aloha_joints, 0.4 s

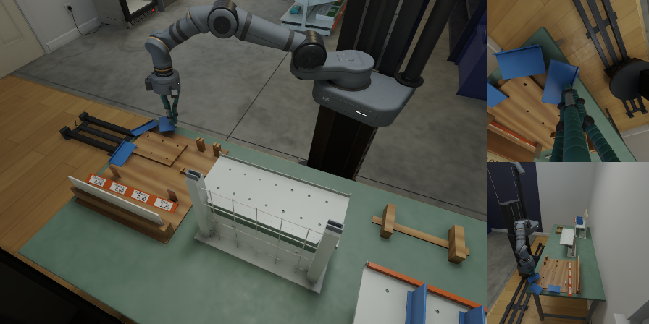R joints 49 5 62 57 -10 69 -10, 494 -498 42, 13 5 -99, -91 -39 -14, 7. Torso joints 702. Base. Camera 958 290 768, -49 -44 -75, -64 76 -3
[0.853, 0.079, 1.076, 1.001, -0.178, 1.208, -0.173, 0.06, 0.702, 0.000, 0.000, 0.000]

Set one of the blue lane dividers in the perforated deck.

[0.842, 0.050, 0.968, 1.112, -0.189, 1.201, -0.315, 0.00, 0.702, 0.000, 0.000, 0.000]
